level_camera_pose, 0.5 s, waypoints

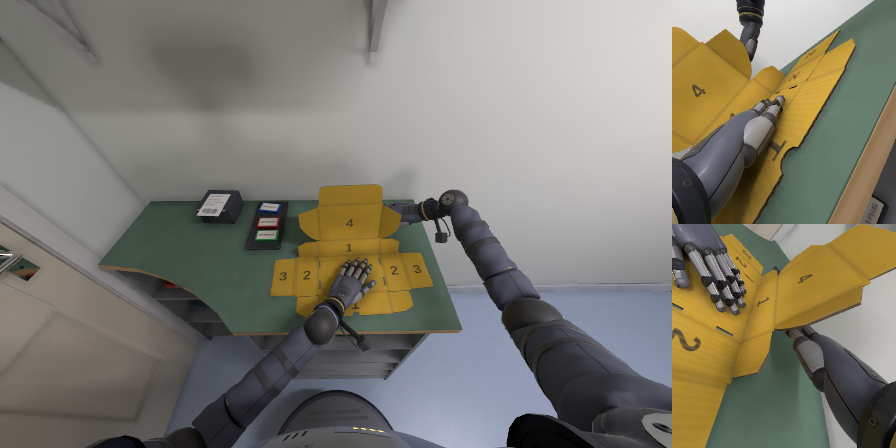R 187 575 505, -12 96 23, -97 -17 19, 29, tips 57 104 73, 27 143 97, 4 153 103, -18 145 97, -39 120 89. L 52 662 321, 11 92 38, -50 38 -77, 30, tips 56 -104 74, 26 -144 97, 5 -153 102, -18 -145 97, -40 -123 85. Base. Head -2 47. Camera 1463, 0 73 68, 100 0 0
R547644376488596523403483519029t500500500i500500500m500500500r500500500l500500500 L513665330511592538450538423030t500500500i500500500m500500500r500500500l500500500 B500500500 E500500

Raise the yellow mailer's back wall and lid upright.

R544646367486596523402483511032t505498502i501500500m500501499l500502497 L512670330505594533447531421027t499504507i506509509m504504504
